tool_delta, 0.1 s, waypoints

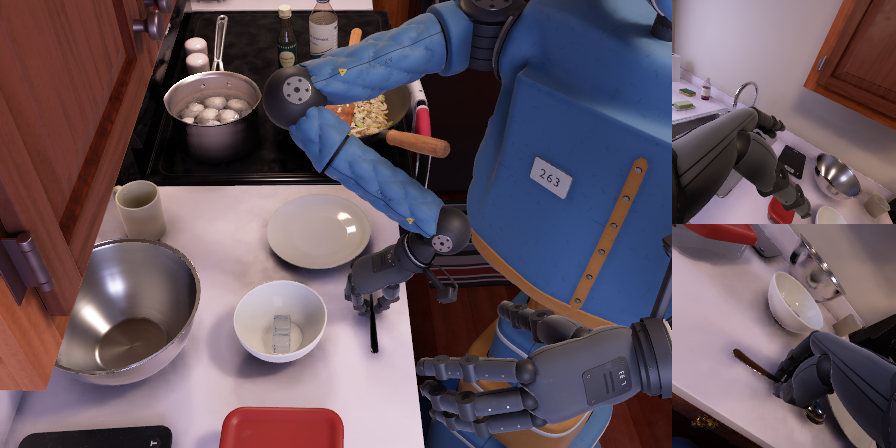R 62 891 680, 0 99 12, -100 0 -2, 3, tips 17 36 123, 24 56 125, 6 55 125, -13 40 62. L 128 503 342, -64 49 59, 71 9 70, 96, tips 17 13 122, 29 -106 124, 6 -107 125, -18 -107 121. Camera 909, 0 71 70, 100 0 0

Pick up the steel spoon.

R500500500500500501497t502511497i499493498m500496498r500500498 L500500500
